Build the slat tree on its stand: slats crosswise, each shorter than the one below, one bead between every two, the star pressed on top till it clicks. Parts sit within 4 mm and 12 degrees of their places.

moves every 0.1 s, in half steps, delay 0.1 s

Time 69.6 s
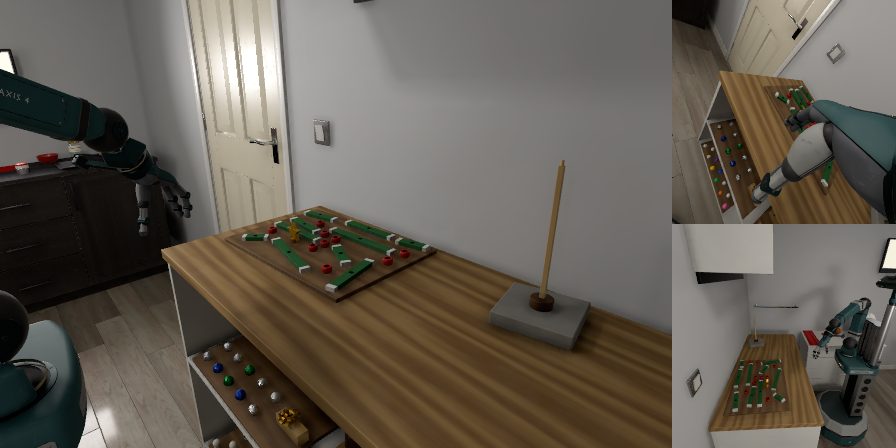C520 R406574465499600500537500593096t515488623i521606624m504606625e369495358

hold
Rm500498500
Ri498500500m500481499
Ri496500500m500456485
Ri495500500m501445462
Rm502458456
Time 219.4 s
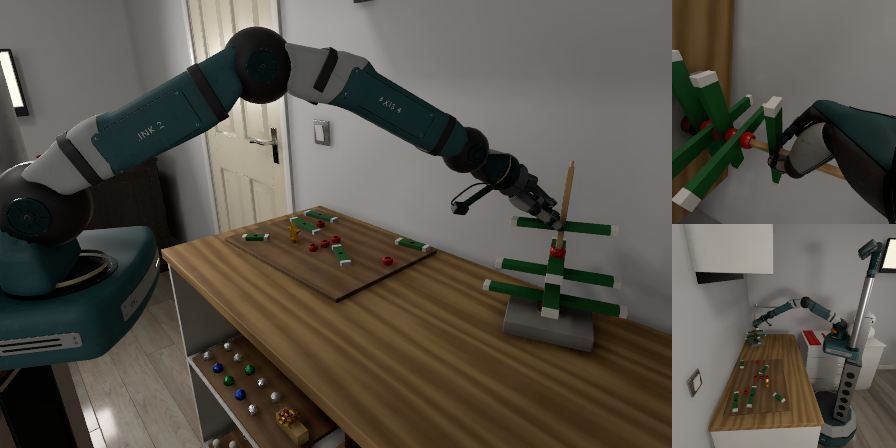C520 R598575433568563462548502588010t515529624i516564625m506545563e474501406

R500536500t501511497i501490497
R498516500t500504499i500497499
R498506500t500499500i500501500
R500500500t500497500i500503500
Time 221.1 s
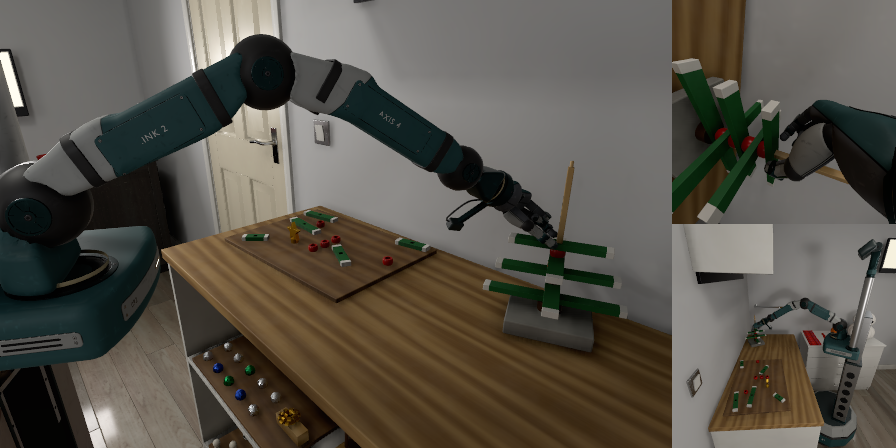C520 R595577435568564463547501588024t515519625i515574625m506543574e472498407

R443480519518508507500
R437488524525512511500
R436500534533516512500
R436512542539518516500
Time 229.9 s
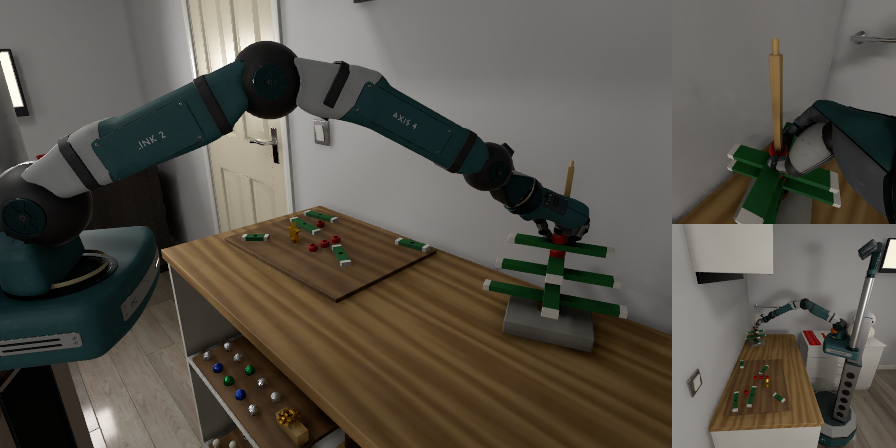C520 R599577431532577555586500450015t514526624i515568625m507545563e476504400

Rt501493500i500506500m500500506
Ri500503500m500500506
Rm500500506
Ri500499500m500499505
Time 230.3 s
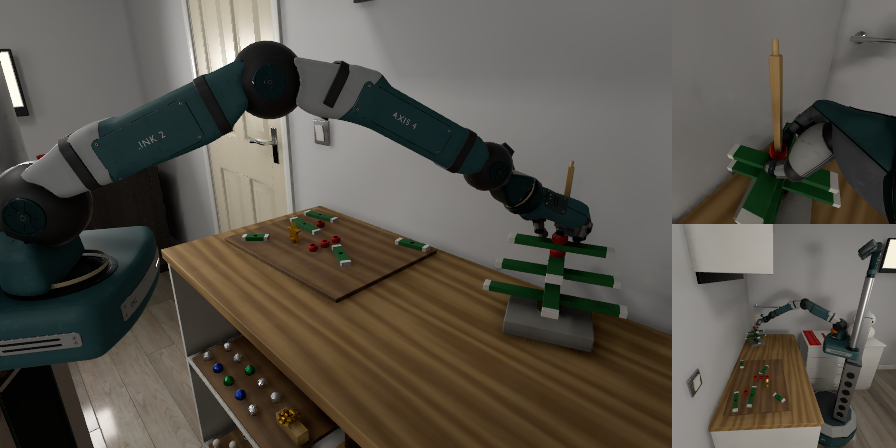C520 R599577431532577555586500450024t515520624i515574625m507544570e476504400

hold
hold
R491486486500502500500
R483472475500504500500
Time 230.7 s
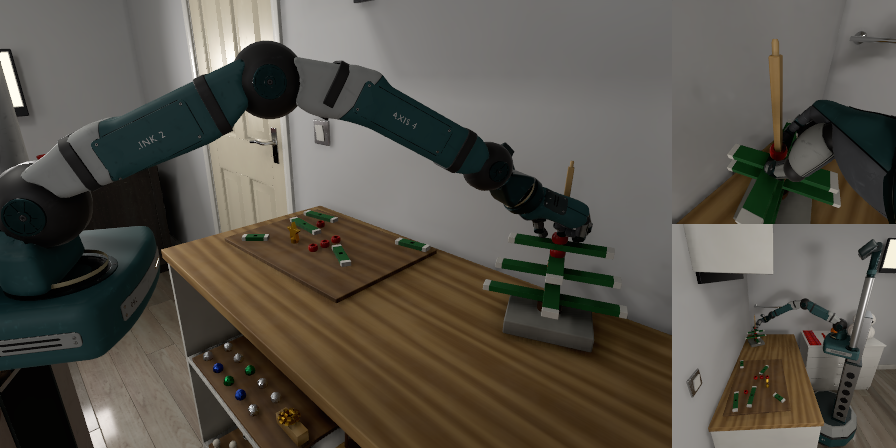C520 R599576430532577555586500449024t515519624i515574625m507543574e476502400

R468464472
R457470478
R458482496
R459494516500496500500
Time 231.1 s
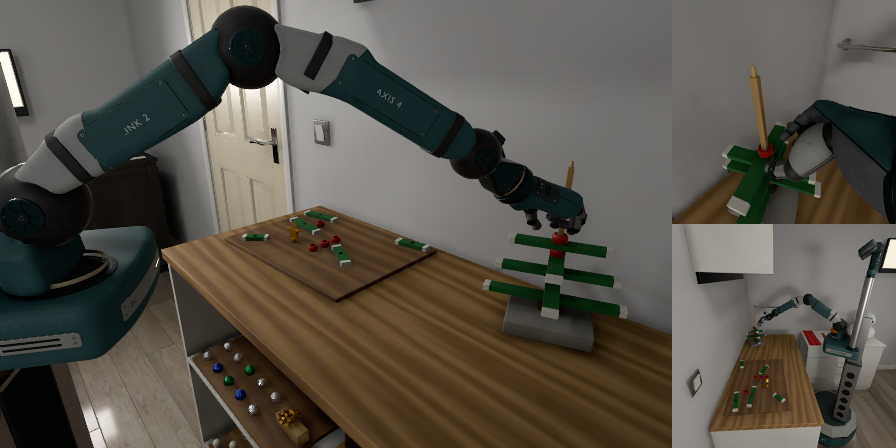C520 R591569426533577555585500448024t515519624i515574625m507543574e470492398

R449508547498490502500
R432516574496484502500
R423520591496482502500
R419522597496480502500
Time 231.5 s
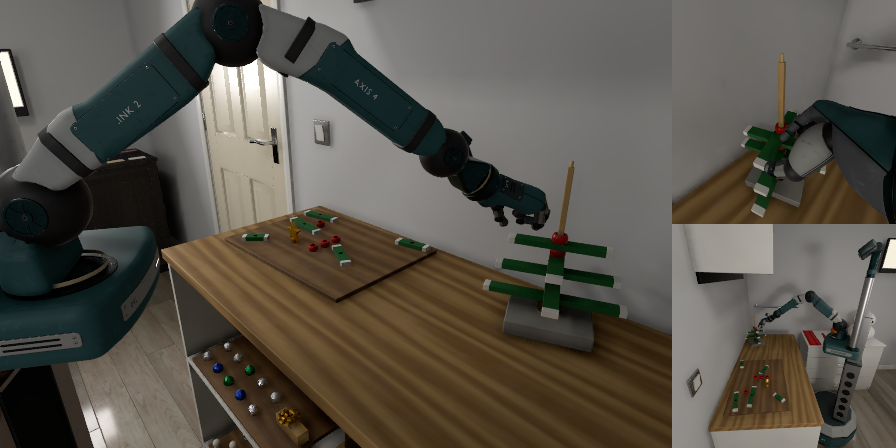C520 R577572439527578556590500456024t515519624i515574625m507543574e464485402

R420524601496478502500
R418526603496478502500
R420524603496478502500
R420524603496476502500
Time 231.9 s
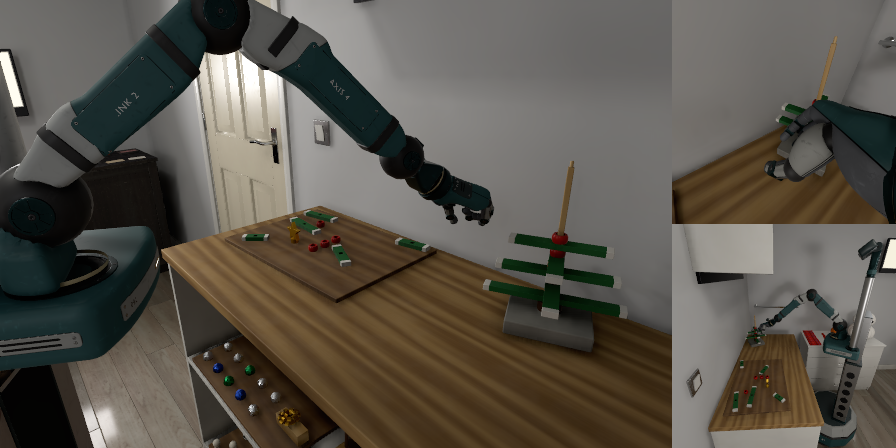C520 R560578460518580557596499471024t515519624i515574625m507543574e459482410

R420526605496476502500
R420526605496476500500
R420526605496476500500
R420524605496476500500
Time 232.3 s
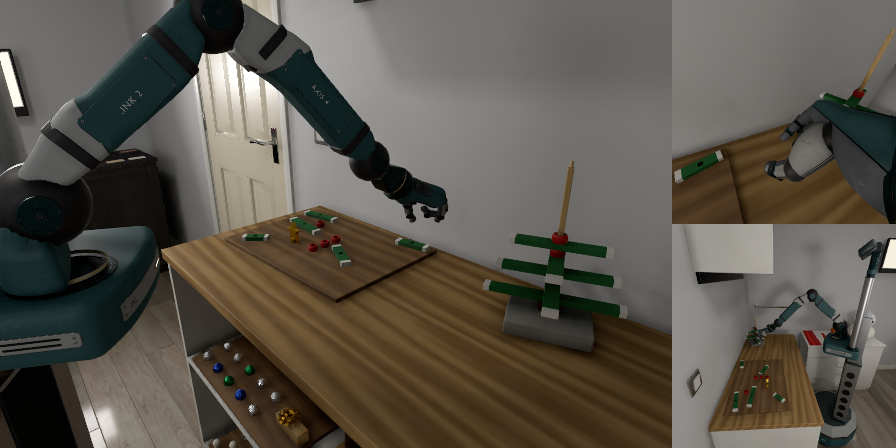C520 R543583481507582557599499489024t515519624i515574625m507543574e455482419

R420526605496476502500
R420526605496476502500
R420526605496476500500
R420526605496474498500
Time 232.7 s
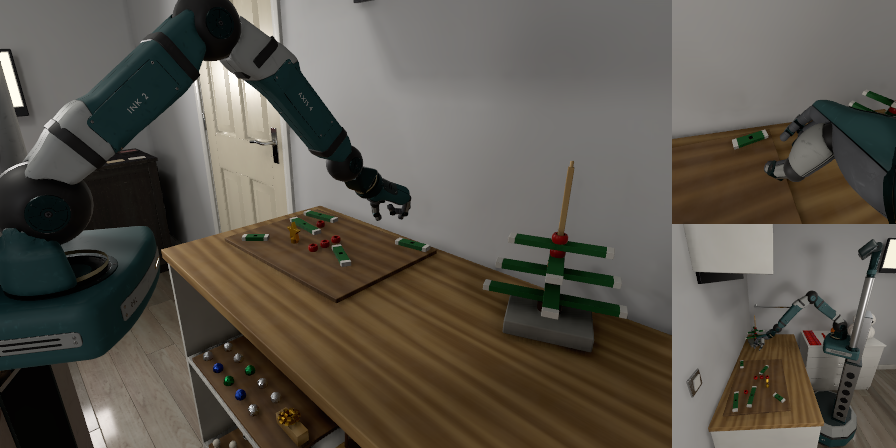C520 R526589503496584555600500507024t515519624i515574625m507543574e451485429

R420526603496476498500
R418526603498476500500
R418524605498476500500
R420524605496476500500
